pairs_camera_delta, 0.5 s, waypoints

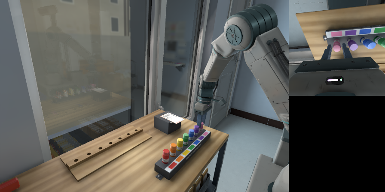R 294 143 840, -2 94 33, -67 23 -70, 35. Base. Camera 485, 2 -94 -33

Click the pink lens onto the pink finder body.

position x=-8 y=-80 z=-44 rotation rx=+0.5 ry=-0.2 rz=+0.6 | base forward=+0 left=+0 turn_left=+0.0
